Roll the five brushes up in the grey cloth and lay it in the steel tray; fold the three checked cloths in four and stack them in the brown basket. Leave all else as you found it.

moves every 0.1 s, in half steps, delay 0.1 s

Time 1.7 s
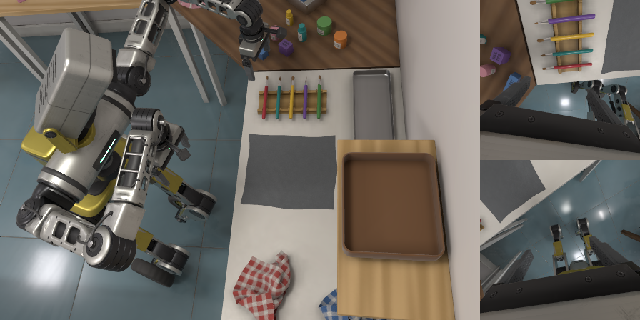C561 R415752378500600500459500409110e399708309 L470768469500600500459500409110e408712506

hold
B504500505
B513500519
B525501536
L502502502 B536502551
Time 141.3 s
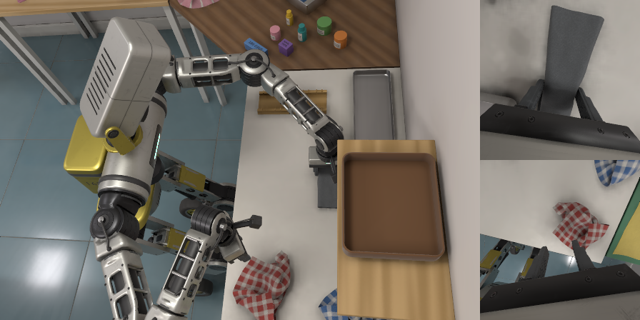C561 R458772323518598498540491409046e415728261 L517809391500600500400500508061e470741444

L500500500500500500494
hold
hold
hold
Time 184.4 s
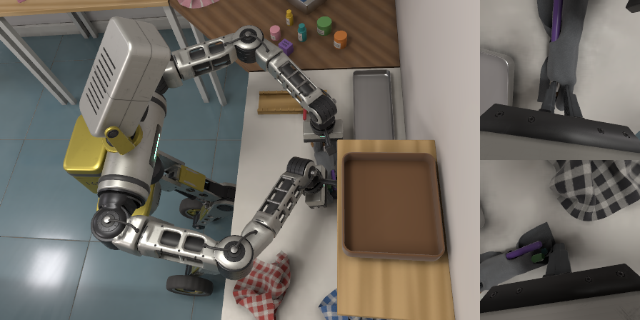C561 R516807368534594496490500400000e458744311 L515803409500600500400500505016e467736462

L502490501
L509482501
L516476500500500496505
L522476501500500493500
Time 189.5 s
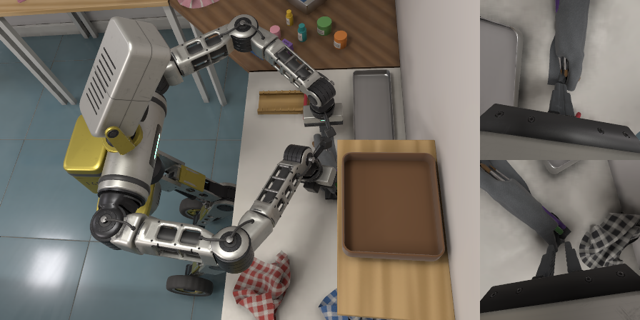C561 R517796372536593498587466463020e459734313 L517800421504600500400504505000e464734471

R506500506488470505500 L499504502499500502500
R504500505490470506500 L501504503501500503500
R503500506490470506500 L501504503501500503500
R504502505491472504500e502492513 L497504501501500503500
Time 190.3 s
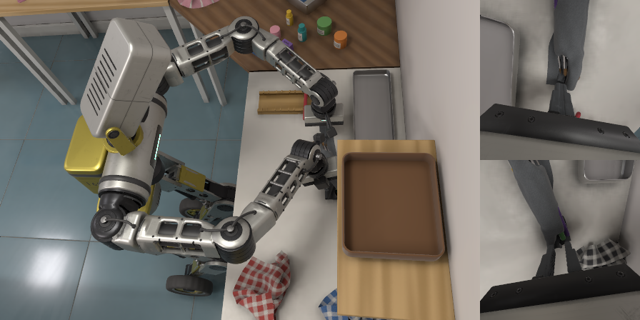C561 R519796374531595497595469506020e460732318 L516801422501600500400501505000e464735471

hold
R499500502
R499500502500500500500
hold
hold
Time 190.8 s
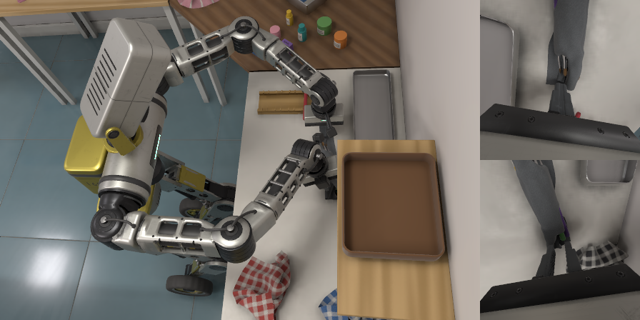C561 R519796374531595497595470508020e460732318 L516801422500600500400500505000e464735471

L500502500
L500504500
L500508500
L500508500
L500508500
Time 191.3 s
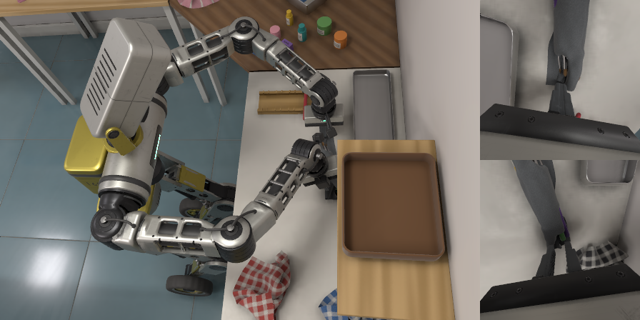C561 R519796374531595497595469508020e460732318 L516802422500600500400501505000e464736471

L500508500
L500508500
L500508500
L500510500
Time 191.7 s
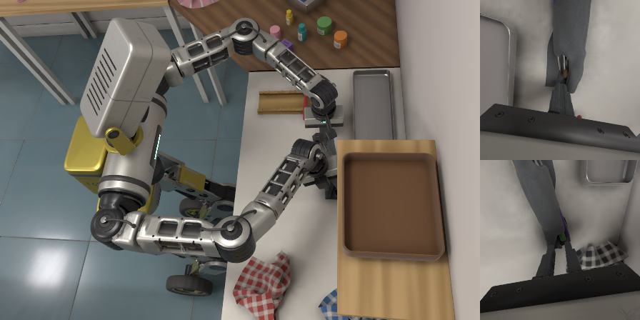C561 R519796374531595497595469508020e460732318 L516804422500600500400500505000e464737470

L500510500
L500508500
L500508500
L500510500
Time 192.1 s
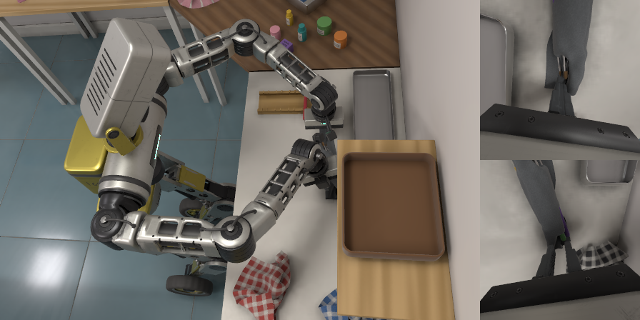C561 R519796374531595497595469508020e460732318 L516806422500600500400500505000e464738470

L500510500e502496497
L500508500
L501506498
L500508500
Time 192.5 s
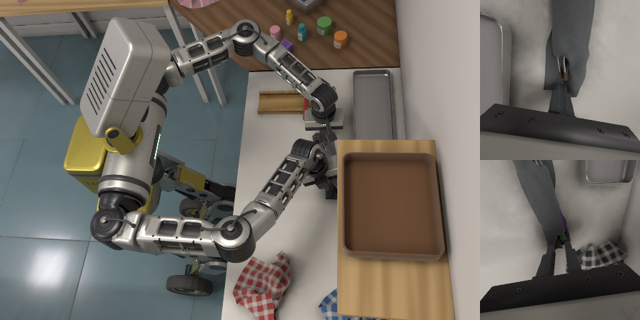C561 R519796374531595497595469508020e460732318 L516808422501600500400501505000e464738470

hold
L500500500
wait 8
L500502500
hold
L500504500
hold
L500506500
hold
hold
hold
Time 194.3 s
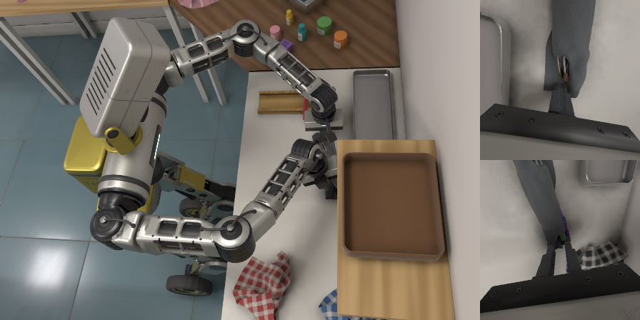C561 R519796374531595497595469508020e460732318 L516808422501600500400501505000e464738470

R503502499502498501500
R507504500503494499500
R512508500505488499500
R513512501509484501497
R513514501509482501500
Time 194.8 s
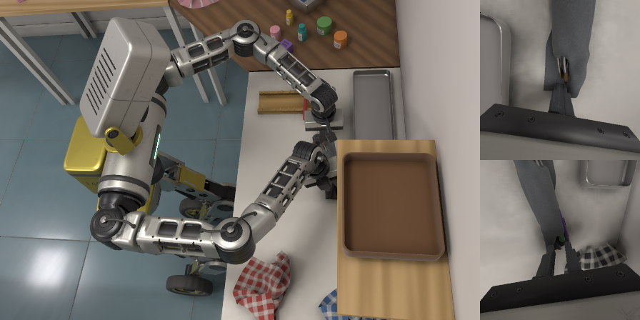C561 R520797374531595501594469512020e460733317 L516808422501600500400501505000e464738470

R514512499507484500500
R511512502507488500500
R506514501
R504514500502498501500
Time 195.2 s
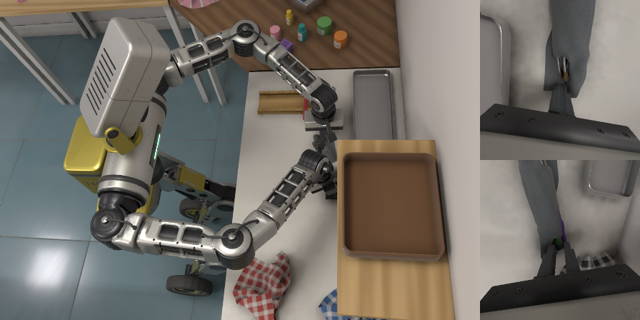C561 R523800375530595510592468521017e459737315 L516808422501600500400501505000e464738470

R503512502
R505512503
R503512502
R503508502
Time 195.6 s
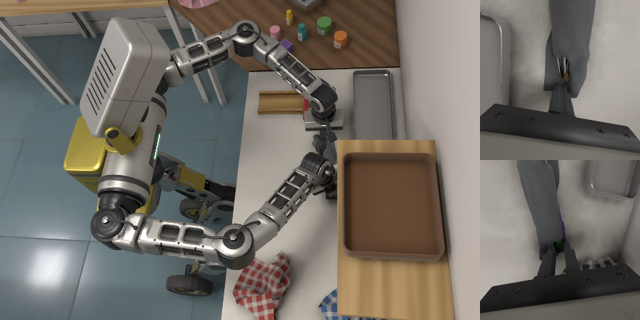C561 R523802375530595511592468522017e459739316 L516808422501600500400501505000e464738470

R502506501
hold
hold
hold
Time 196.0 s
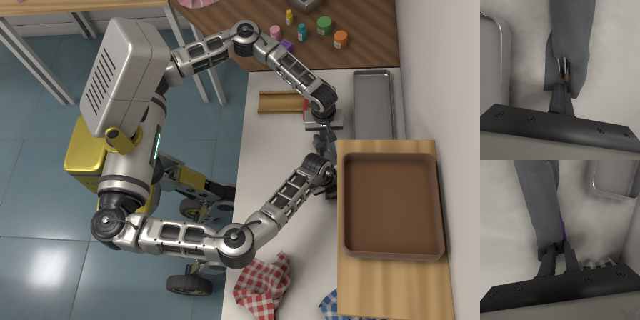C561 R524804375530595511592468522017e459739316 L516808422501600500400501505000e464738470

R500500500500500500497
hold
R503500499500500500497
hold
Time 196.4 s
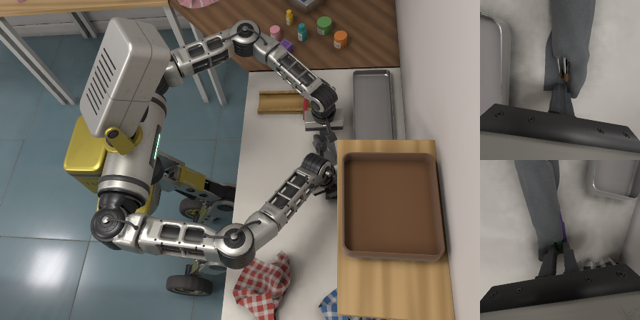C561 R524803375530595511592468522012e459739316 L516808422501600500400501505000e464738470

R500502500500500500497
hold
R500502500500500500497
hold
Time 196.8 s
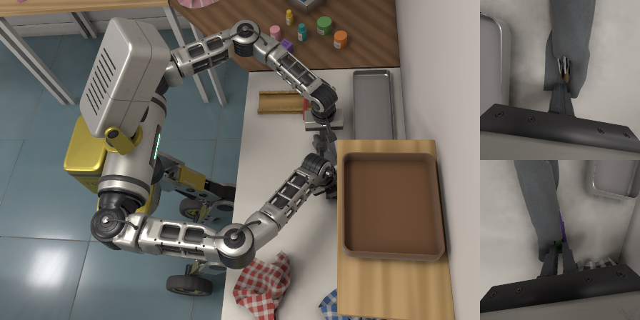C561 R524803375530595511592468522010e459739316 L516808422501600500400501505000e464738470

hold
hold
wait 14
R501500498
R501500494
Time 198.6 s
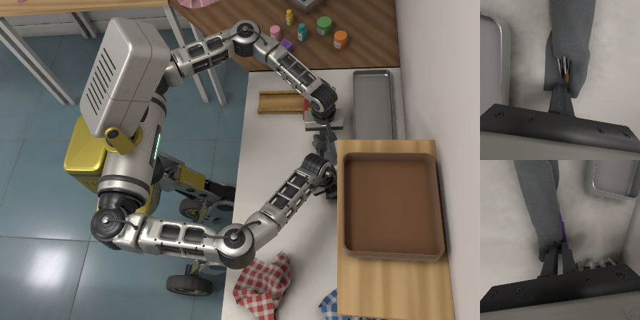C561 R524804375530595511592468522010e459739316 L516808422501600500400501505000e464738470

R502500489
R502500489
R503498488
R501498487
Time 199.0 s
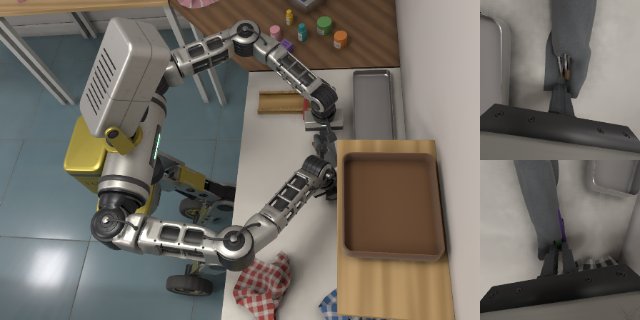C561 R524803373530595511592468522010e459739315 L516808422501600500400501505000e464738470

R502498485
R501498487
R499498486500502500500
R496500484
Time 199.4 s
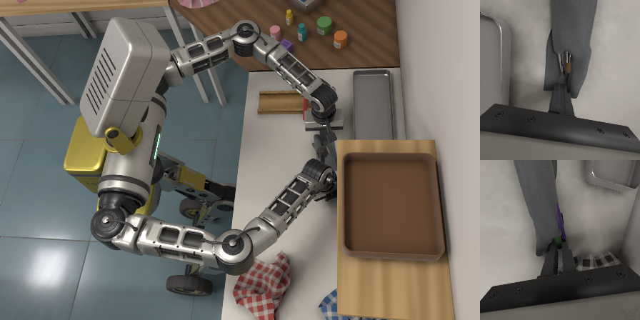C561 R524803370530595511592468522010e458739312 L516808422501600500400501505000e464738470

R495500481500504500500
R495498481502506501500
R493498480502506501500
R493500480502504501500e495492481
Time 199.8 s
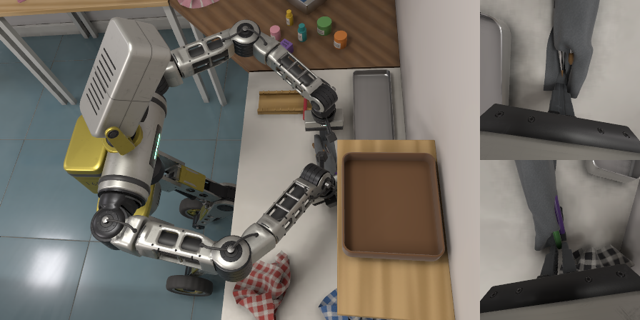C561 R523802366530595511593468518010e457739309 L516808422501600499400501505000e464738470

R493500480502506501500
R493498480502506501500
R492498479501506503500
R491500481501504503500
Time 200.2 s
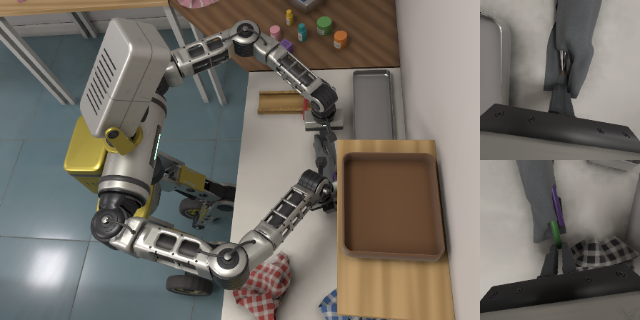C561 R521802362531595511594468514010e456738304 L516808422501600499400501505000e464738470

R493500480502506501500
R494500483
R495500485502504501500
R496500491
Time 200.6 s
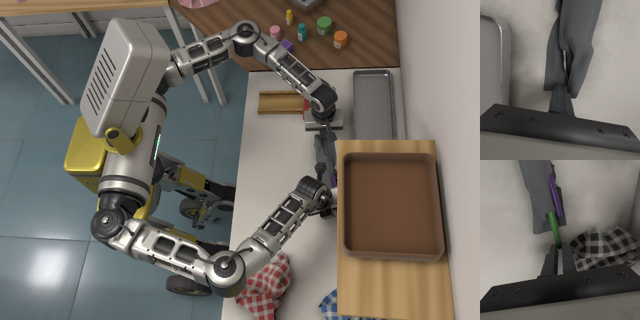C561 R519802357530595511595469510010e454737299 L516808422501600500400501505000e464738470

R498500492500502500500
hold
hold
hold
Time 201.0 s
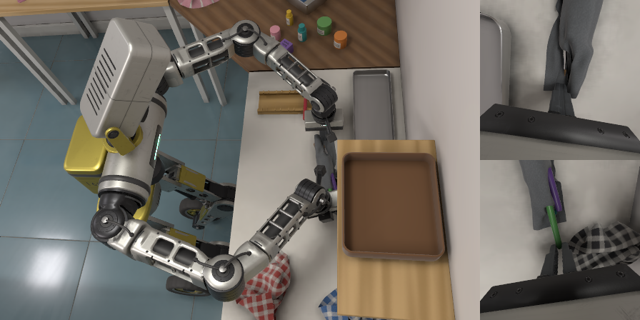C561 R519802356530595511595469508010e454737298 L516808422501600500400501505000e464738470

hold
hold
hold
hold
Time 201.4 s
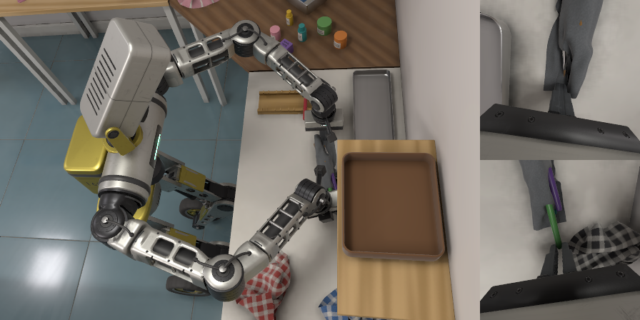C561 R519802356530595511595469509010e454737298 L516808422501600500400501505000e464738470

hold
hold
hold
R499500497
R499500495502502501500
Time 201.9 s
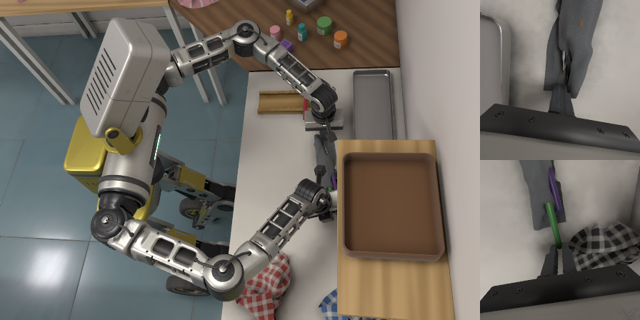C561 R519802356530595511595469509010e454737298 L516808422501600500400501505000e464738470

R498500487
R497500482502502501500
R497500477500504500500
R496500475502504501500
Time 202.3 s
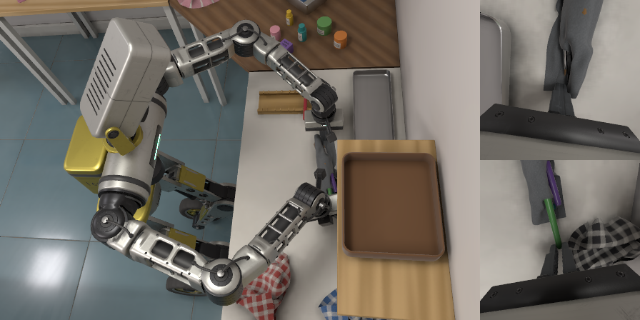C561 R518801353530595511595469507010e453737296 L516808422501600500400501505000e464738470

R497500473502504501500
R496500472502504501500
R495500474502504501500
R496500475502504501500
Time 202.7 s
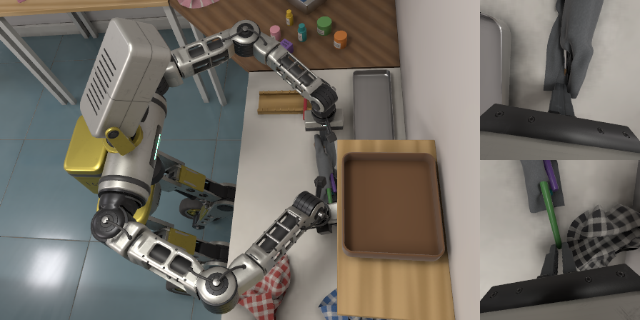C561 R517801346530595511595470503010e450737291 L516808422501600499400501505000e464738470

R496498475502504501500e488494481
R495498474502504501500e488494481
R494500471502504501500e488496481
R495502469502504501500e486500480
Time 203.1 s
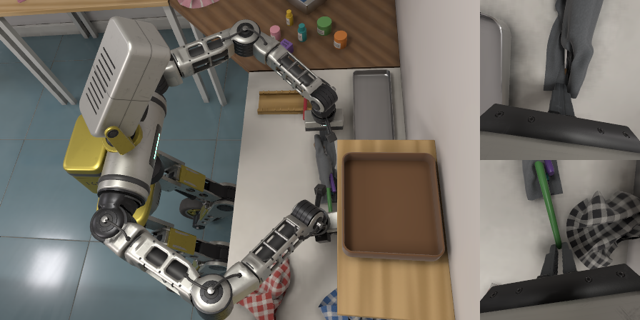C561 R516801341530595511595470500010e448737288 L516808422501600499400501505000e464738470

R494500466502504501500e482496476
R491500467502504501500
R490498466503504502500
R492496465503504502500
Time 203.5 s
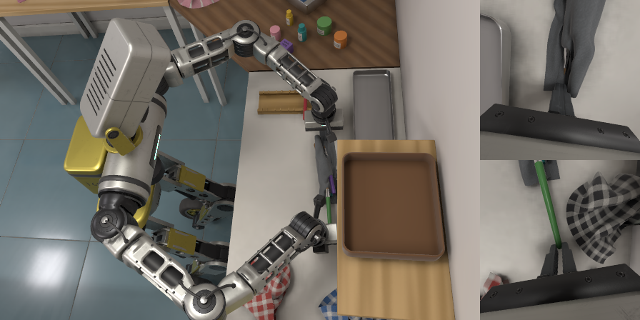C561 R514801334529595512596471497010e444736283 L516808422501600499400501505000e464738470

R490500466502504504500
R490500466501504503500
R492500465501504503500
R491500467
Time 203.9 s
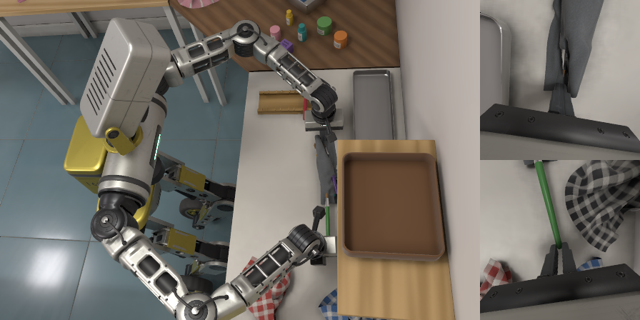C561 R512801327528595512596473493010e440736278 L516808422501600499400501505000e464738470

R492500470503504502500
R494500475
R497500482
R497500489
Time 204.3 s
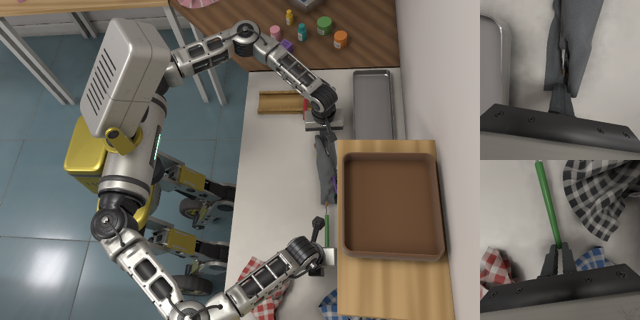C561 R511801320527595513596474491010e436737274 L516808422501600499400501505000e464738470

hold
hold
R500502500
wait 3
R494502499500502504500
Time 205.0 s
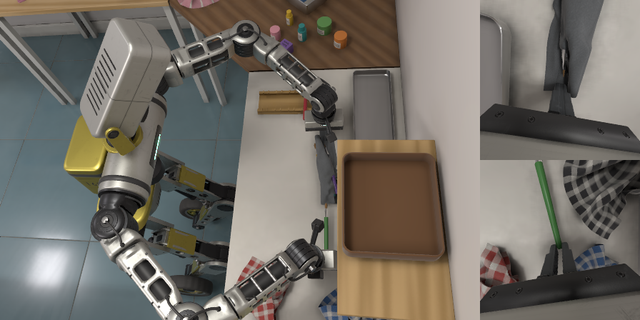C561 R510801319527595513596474491010e435737274 L516808422501600499400501505000e464738470

R486504496499502509500
R474506494499500513500
R461510491497500517500
R457512491498502520500
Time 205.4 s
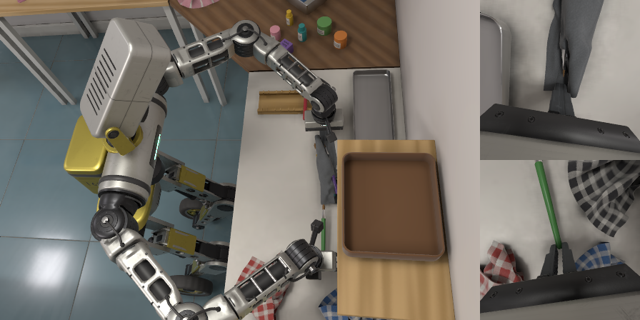C561 R507801319522597513597479490010e435737273 L516808422501600499400501505000e464738470

R458514492498502520500e494492494
R466516494498500515500e497498498
R479516497e498506499
R488518497500500504500e500506500
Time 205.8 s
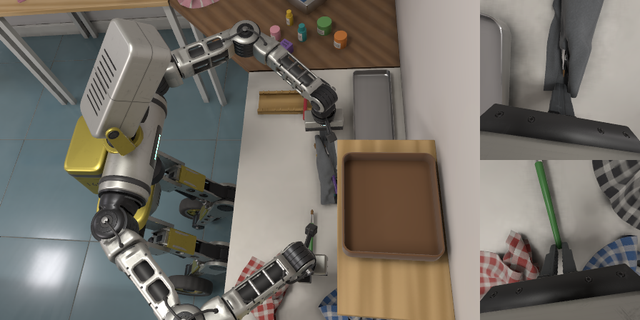C561 R498805317508599511599493490010e434737272 L516808422501600499400501505000e464737470

R493516500
R499510502 L499508502
R500504500
L500506500
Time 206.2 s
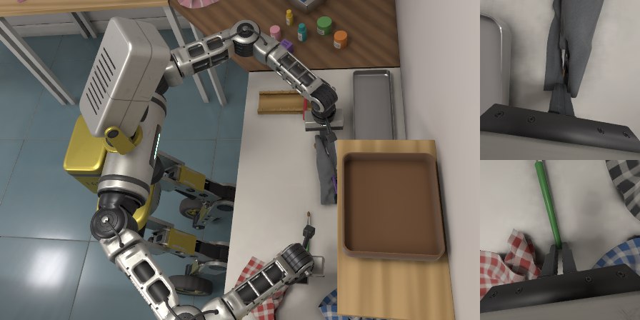C561 R496807317507599511599494490010e434737272 L516808422501600499400501505000e464738470

hold
hold
R502502501500500500510
hold
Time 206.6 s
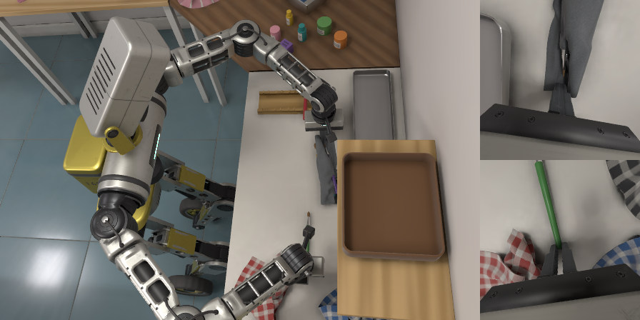C561 R496808317507599511599494490010e434737272 L516808422501600499400501505000e464738470

hold
R500500500
hold
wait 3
R502492501
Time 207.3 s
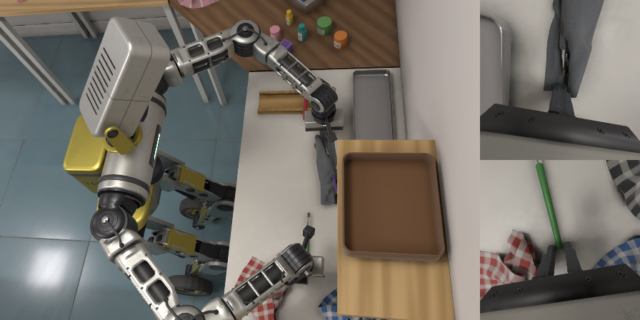C561 R496808317507599511599494490020e434738272 L516808422501600499400501505000e464738470

R502484504
R505476512499498497500
R507470523498498496500
R512468539497496494500
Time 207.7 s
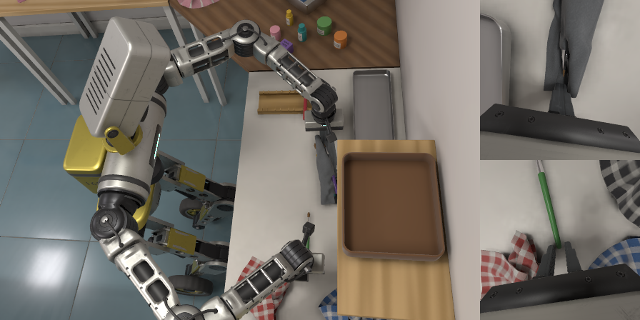C561 R497804319509599510599492491020e434736272 L516808421501600500400501505000e464738470

R517472554496492491500
R524478565495490488500
R527486576496490486500e539486541
R531492583495488485500
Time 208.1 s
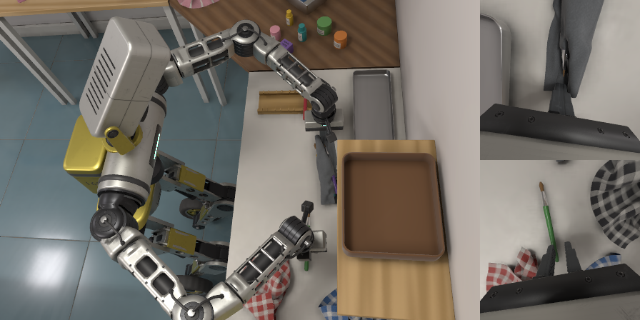C561 R501798331516598508599485497020e439734277 L516808422501600500400501505000e464738470

R531492583496488484500
R531492583496488484500
R531494585496488484500
R534496585495490485500
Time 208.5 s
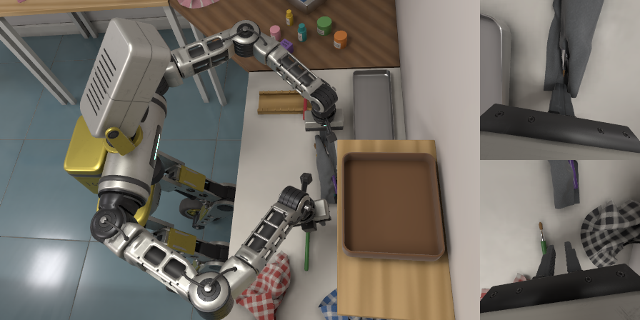C561 R507796349527596506596473506020e448733288 L516808421501600500400501505000e464738470

R534500580495492488500e536500570
R536504577496494491500e533500575
R537506572499496495500e526504571
R534506561500498496500
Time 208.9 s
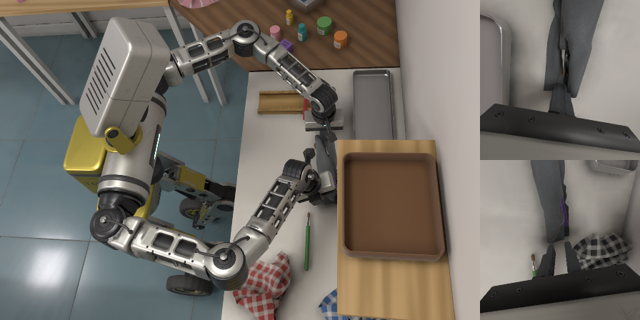C561 R515796367534594505593466513020e456733303 L516808422501600500400501505000e464738470

R530506548
R520506533
R513504521
hold
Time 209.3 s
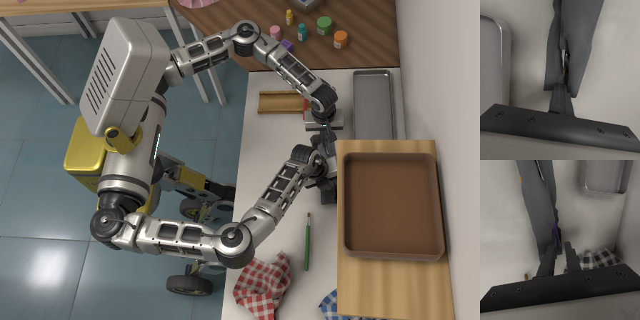C561 R521797377535594505593465513020e459735317 L516808422501600500400501505000e464738470

R502500504
hold
hold
R498500492 L500498500
R496500484500500500497 L500490500
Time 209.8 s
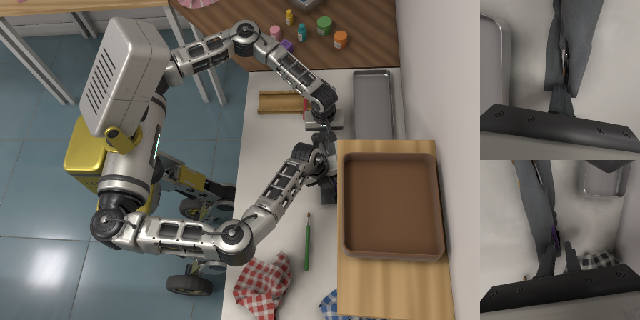C561 R521797377535594505593465513020e459735317 L516808422501600500400501505000e464738470

R494500475 L499478495500498500500
R488500472501502503497 L498468487500496500510
R486504469501508505500 L500468477502492501509
R488508470500512507497 L501472466502490501508
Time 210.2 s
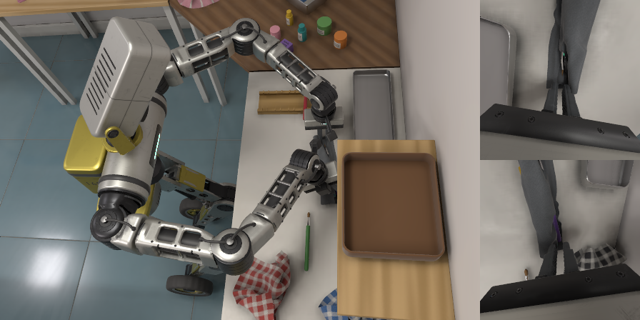C561 R519797372534594505593466512014e458735312 L516803420500600500400500502010e464736470

R490512478500514507500 L500482461500488500500
R491512483502514508497 L499492462500488500500
R494508490500510507500 L500498472500490500500
R499506495500506504497 L499498481500494500500
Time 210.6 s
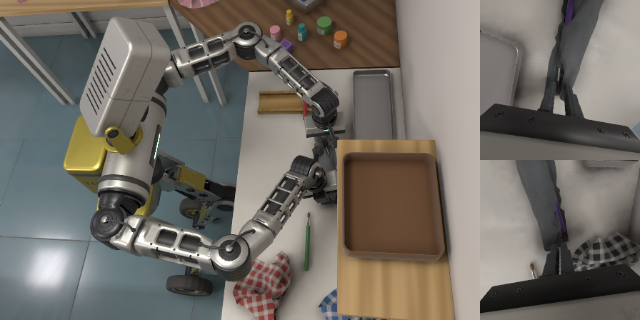C561 R517800367529596503596471502005e458736309 L516800412500600500400500494018e467735464

L501498491
hold
L500500500
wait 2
R498502499
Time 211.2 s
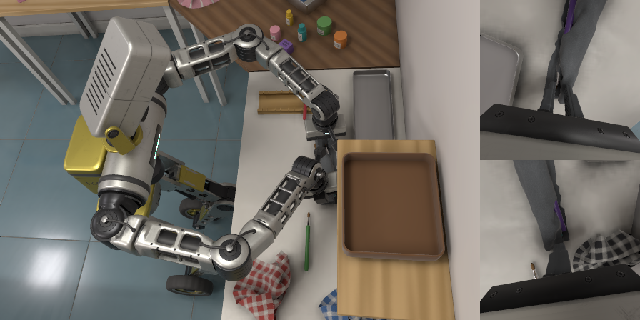C561 R517800367528596502596472500000e458736309 L516799410500600500400500492018e467735462

R498504499
R500508500
R500510500
R500512500e501500503
